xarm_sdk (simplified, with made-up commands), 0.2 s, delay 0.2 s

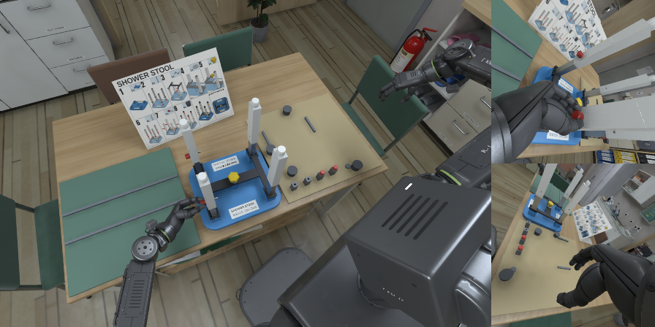R 314 -585 1042, 0 0 -100, 74 67 -1, 52, tips 12 7 104, 20 72 106, 5 72 105, -9 34 56, -18 32 50. L 459 119 935, -31 -95 2, -82 28 50, 11, tips 12 -25 104, 20 -49 106, 5 -50 105, -9 -36 47, -18 -35 43. Base. Camera 182 183 1683, 35 -31 -88, -63 -77 2
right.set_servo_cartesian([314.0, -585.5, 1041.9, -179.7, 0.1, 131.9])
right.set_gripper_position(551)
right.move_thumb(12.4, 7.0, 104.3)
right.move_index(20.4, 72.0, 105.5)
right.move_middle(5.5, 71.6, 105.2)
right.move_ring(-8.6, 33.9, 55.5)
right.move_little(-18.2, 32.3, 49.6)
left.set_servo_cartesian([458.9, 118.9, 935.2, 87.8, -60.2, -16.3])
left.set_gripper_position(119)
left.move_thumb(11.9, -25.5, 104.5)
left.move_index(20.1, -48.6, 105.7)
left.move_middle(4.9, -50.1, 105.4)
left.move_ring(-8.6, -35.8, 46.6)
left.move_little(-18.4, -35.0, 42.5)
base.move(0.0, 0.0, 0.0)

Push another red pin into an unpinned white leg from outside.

right.set_servo_cartesian([314.6, -581.4, 1037.6, -179.7, 0.1, 131.9])
right.set_gripper_position(472)
right.move_thumb(12.4, 13.0, 104.3)
right.move_index(20.4, 67.0, 105.5)
right.move_middle(5.5, 66.1, 105.3)
right.move_little(-17.6, 32.5, 49.1)
left.set_servo_cartesian([458.3, 118.0, 935.4, 87.9, -60.2, -16.4])
left.set_gripper_position(0)
left.move_thumb(12.7, -31.1, 102.9)
left.move_index(19.6, -45.1, 104.2)
left.move_middle(5.6, -47.4, 104.7)
left.move_ring(-8.7, -36.0, 46.4)
left.move_little(-18.1, -35.0, 42.4)
